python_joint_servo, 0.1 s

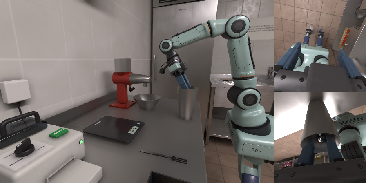R joints 74 -12 -7 102 13 98 -161, 36 -434 1062, 12 49 -87, -97 24 0, 33. L joints -66 33 -31 42 -5 115 36, 293 -51 1233, 0 0 -100, 0 -100 0, 94. Torso joints 296. Camera 750 -403 1194, -90 -37 -22, -38 93 -1
right.servo_j([1.297, -0.216, -0.129, 1.785, 0.234, 1.704, -2.809])
right.gripper.move(0.033)
left.servo_j([-1.154, 0.574, -0.535, 0.739, -0.082, 2.007, 0.624])
left.gripper.move(0.094)
torso.move(0.296)

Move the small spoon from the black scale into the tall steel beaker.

right.gripper.move(0.032)
